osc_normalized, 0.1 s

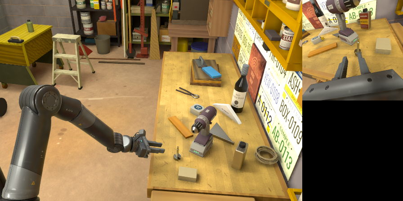R 446 527 73, 88 32 -36, 35 -94 1, 32. Camera 482 -394 939, -7 83 -55, 100 9 0

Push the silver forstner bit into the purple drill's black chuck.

[0.021, -0.005, -0.015, 0.059, -0.029, -0.080, 0.42]
